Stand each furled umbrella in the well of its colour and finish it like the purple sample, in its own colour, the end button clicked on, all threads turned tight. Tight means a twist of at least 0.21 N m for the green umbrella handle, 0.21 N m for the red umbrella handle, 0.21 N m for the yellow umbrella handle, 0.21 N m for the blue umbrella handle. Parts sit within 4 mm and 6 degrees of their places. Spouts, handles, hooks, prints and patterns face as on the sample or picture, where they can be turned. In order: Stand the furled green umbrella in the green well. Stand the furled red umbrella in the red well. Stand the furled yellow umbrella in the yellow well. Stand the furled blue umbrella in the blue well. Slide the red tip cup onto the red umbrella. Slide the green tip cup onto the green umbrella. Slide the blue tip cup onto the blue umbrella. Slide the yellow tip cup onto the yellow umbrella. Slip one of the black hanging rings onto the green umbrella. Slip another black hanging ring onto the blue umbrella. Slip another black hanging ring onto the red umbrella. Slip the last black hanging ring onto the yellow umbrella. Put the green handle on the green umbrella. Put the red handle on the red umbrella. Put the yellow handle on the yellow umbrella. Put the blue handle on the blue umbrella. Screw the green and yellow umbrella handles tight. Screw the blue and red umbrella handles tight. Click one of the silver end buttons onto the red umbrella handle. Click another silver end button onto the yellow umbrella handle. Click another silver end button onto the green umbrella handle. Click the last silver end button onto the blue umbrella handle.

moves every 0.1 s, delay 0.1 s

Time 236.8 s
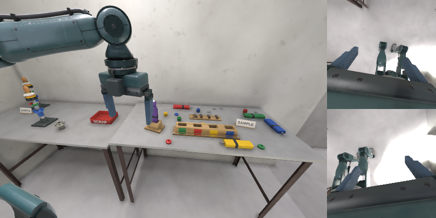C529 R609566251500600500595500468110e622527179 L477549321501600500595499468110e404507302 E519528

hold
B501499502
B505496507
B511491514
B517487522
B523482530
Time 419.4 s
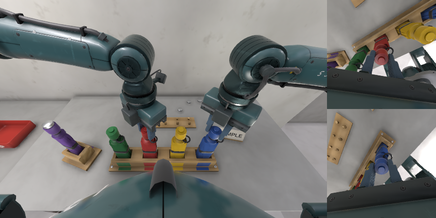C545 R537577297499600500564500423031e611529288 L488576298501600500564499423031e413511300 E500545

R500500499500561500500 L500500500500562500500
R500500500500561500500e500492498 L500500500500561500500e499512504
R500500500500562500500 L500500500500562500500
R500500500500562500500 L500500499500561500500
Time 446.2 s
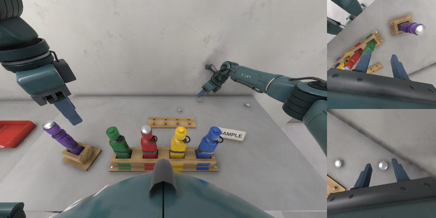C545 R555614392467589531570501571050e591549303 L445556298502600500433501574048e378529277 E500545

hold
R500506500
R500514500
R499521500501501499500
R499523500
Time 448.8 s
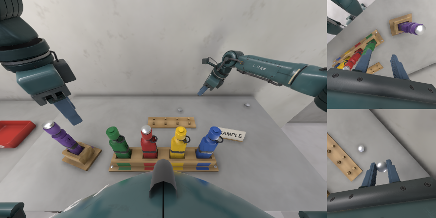C545 R547598375466592521548497588026e600540298 L445556298502600500433501574048e378529277 E500545

R474467447498477498500
R474470446498477499500
R474472445498476500500
R474474445497475501500
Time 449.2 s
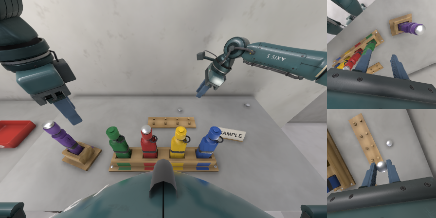C545 R537585353464593508518499598026e606532293 L445555298502600500433501574048e378529277 E500545

R473474444498475502500
R472475442498476502500
R472477442498478503500
R472479443498479504500
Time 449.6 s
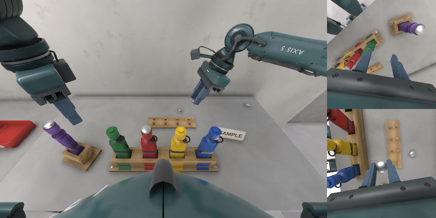C545 R526574330462592493484501599026e609529290 L445555298502600500433501574048e378529277 E500545

R472481442498480504500e497491501
R472483443499482504500
R473486445499484504500
R479493458499488503500
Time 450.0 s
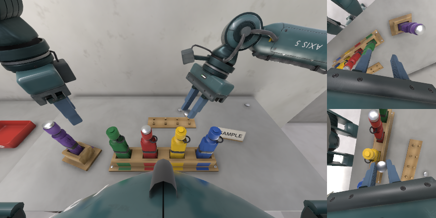C545 R515567306461590482458500591026e608526291 L445556298502600500433501574048e378529277 E500545

R487499474499493503500
R493503488499497502500
R498504496
R499503500
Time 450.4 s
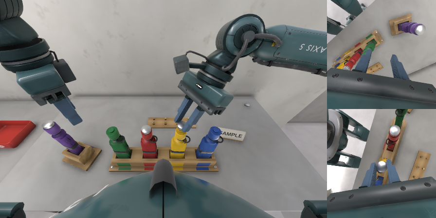C545 R510566296460589477450500587026e606525292 L445556298502600500433501574048e378529277 E500545

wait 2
R500500500
hold
R501502501
R501505502
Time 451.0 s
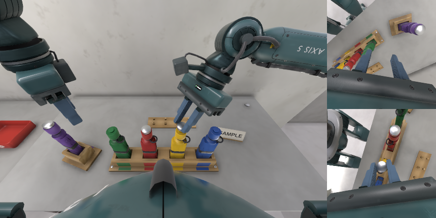C545 R510567296460589477450500587026e605525292 L445556298502600500433501574048e378529277 E500545

R501506501
R500506501
R500506500
R500506500
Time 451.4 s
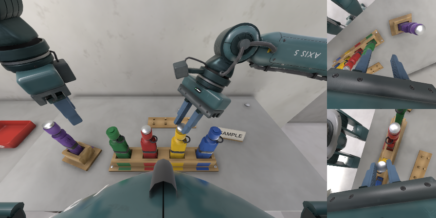C545 R511569297460589477450500587026e606526292 L445556298502600500433501574048e378529277 E500545

R500505500
R500504500
hold
R500502500
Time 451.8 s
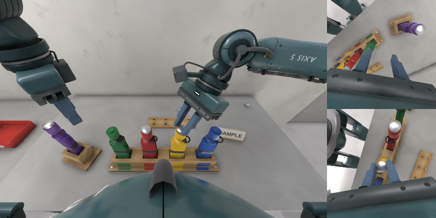C545 R511571297460589477450500587026e606527292 L445556298502600500433501574048e378529277 E500545

hold
R500500500
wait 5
R500501500
R500504500
R500507500
R500510500
R500512500
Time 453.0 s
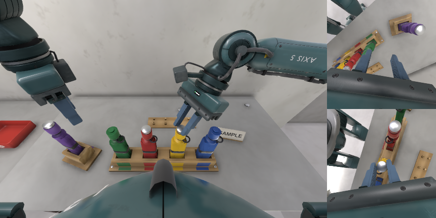C545 R510571297459589477450499587026e606528293 L445556298502600500433501574048e378529277 E500545

R501514500
R501514500
hold
hold
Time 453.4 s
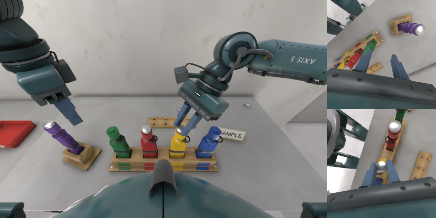C545 R510571297458588477450499587026e607528293 L445556298502600500433501574048e378529277 E500545

R500511500
R500508500
R500504500
R500501500
hold
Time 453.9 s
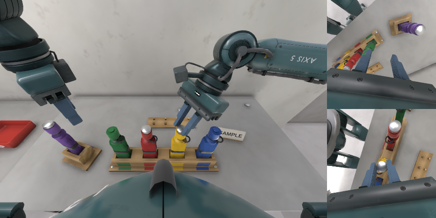C545 R510571297459588477450499587026e606528292 L445556298502600500433501574048e378529277 E500545

hold
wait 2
R501501500500499499518
hold
R500500500500500500500
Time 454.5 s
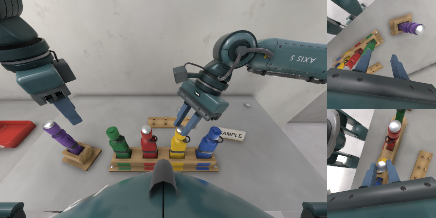C545 R511571297460589477450500586028e606528292 L445555298502600500433501574048e378529277 E500545

hold
R500500500
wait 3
R500497500
R500492500
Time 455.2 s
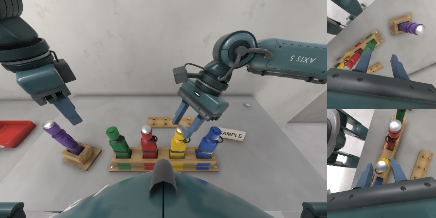C545 R511571297460589477450500586044e606528292 L445555298502600500433501574048e378529277 E500545

R500489504500501499500
R501490510499502498500
R504497526499505496506
R508508546499509493500
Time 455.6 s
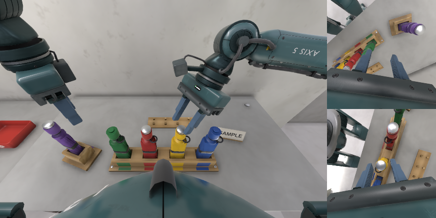C545 R511568299461589477451501587044e605526293 L445556298502600500433501574048e378529277 E500545

R510517559499512490500
R510523563500514489500
R510526562501516488500
R510529561501518487500
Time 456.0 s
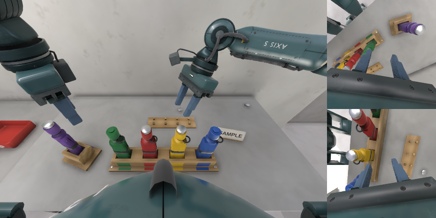C545 R514574321469593482466507594050e599526297 L445556298502600500433501574048e378529277 E500545

R511532561502519487500
R511534560503519487500
R510537557503519488500
R509540554504519489500
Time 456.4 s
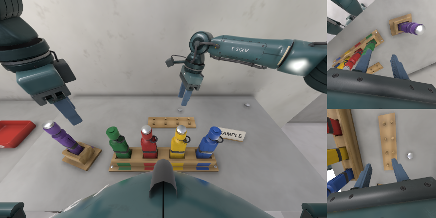C545 R519588348485598490495509599050e583530306 L445556298502600500433501574048e378529277 E500545

R509546550504517490500
R507549543504515491500
R505546531504512493500
R503534517504508496500
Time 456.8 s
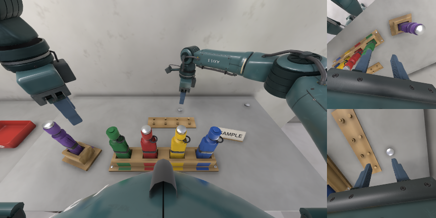C545 R522605366496600496517505598050e571537310 L445556298502600500433501574048e378529277 E500545

R502522507503504498500
R500512503501502499500
R499506501
hold
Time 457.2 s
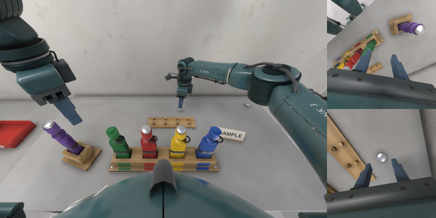C545 R523615370500600499525501597050e565543311 L445555298502600500433501574048e378529277 E500545

hold
hold
R500507500501500500500 L498500501500496500500
R500514500 L496500502500489500500
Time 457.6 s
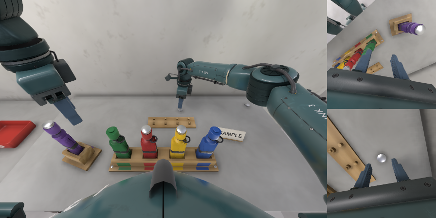C545 R523615370500600499525501597050e565543311 L445556298502600500433501574048e378529277 E500545

R501521500 L492500504500477500500
R500523501 L489500506500466500500
R500520500 L486500507500456500500
R499513500501500500460 L486500508500450500500e494497488
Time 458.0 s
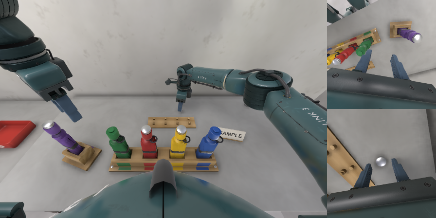C545 R523623370500600500525500597050e564547311 L442556300502600500414502551048e376529274 E500545

R500506500501500500460 L486500507500447501500e494495488
R500502500500500500460 L487500507500447501500
R500500500500500500463 L488500507500447500500
L488500507500447500500
